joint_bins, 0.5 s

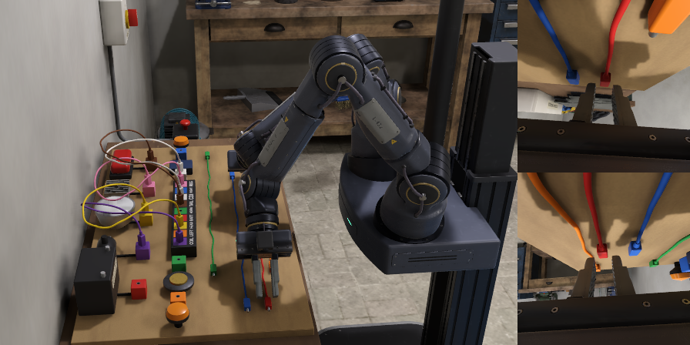R joints -67 72 -52 100 -11 62 -56, 412 -144 48, -1 -76 -64, 100 -1 0, 21. L joints -15 40 -20 114 -74 61 -31, 416 371 47, 0 76 -65, -100 0 0, 21. Torso joints 505. Camera 539 1444 913, -9 -87 -48, -100 10 0

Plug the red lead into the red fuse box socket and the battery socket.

130 132 130 128 128 125 130 48 129 133 128 128 126 125 133 48 128
